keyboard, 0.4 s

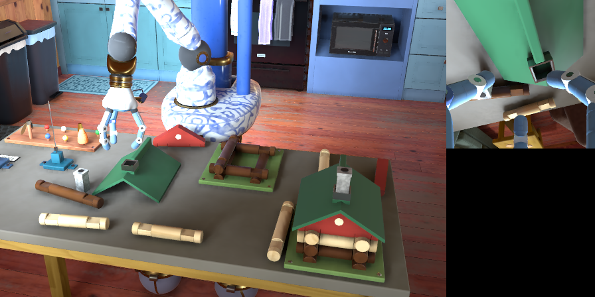R -278 577 1207, -8 97 -24, 48 -17 -86, 68, tips 0 -42 147, 36 21 146, -36 21 147. Base. Camera 710, 0 44 90, 100 0 0

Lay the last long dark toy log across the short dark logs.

> a82 f19 s37 i1 q3 j1
